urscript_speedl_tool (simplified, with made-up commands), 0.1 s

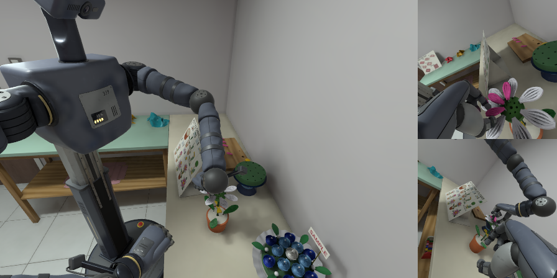R -119 551 295, 16 91 39, 35 -42 84, 18, tips 15 24 124, 15 70 125, 6 44 74, -10 40 66, -22 39 59. L 28 562 505, 10 99 12, 40 7 -91, 5, tips 15 -32 124, 15 -61 125, 6 -43 70, -10 -41 63, -22 -40 56. Base. Camera 802, 2 53 85, 100 -5 0

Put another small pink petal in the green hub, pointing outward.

right: speedl(in_tool([0.000, 0.000, 0.000, 0.00, 0.00, 0.00]), a=5)
right: rq_move(209)
right: set_thumb([0.000, 0.000, 0.000])
right: set_index([0.000, 0.000, 0.000])
right: set_middle([0.000, 0.000, 0.000])
right: set_ring([0.000, 0.000, 0.000])
right: set_little([0.000, 0.000, 0.000])
left: speedl(in_tool([0.000, 0.000, 0.000, 0.00, 0.00, 0.00]), a=5)
left: rq_move(239)
left: set_thumb([0.002, 0.017, 0.002])
left: set_index([0.000, -0.015, 0.000])
left: set_middle([0.000, 0.000, 0.000])
left: set_ring([0.000, 0.000, 0.000])
left: set_little([0.000, 0.000, 0.000])
set_base([0.000, 0.000, 0.00])
